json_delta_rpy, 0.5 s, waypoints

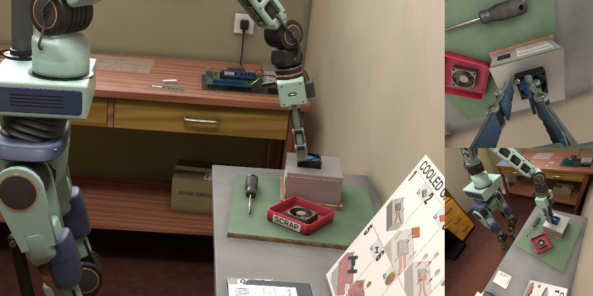R 599 -88 133, 26 -2 -97, 15 99 2, 24. Base. Camera 226 -1705 708, 11 94 -34, 99 -8 8

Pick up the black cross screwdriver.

{"arm": {"position": {"x": -2.1, "y": 1.1, "z": 15.8}, "rotation": {"roll": -0.3, "pitch": 0.6, "yaw": 1.0}}}
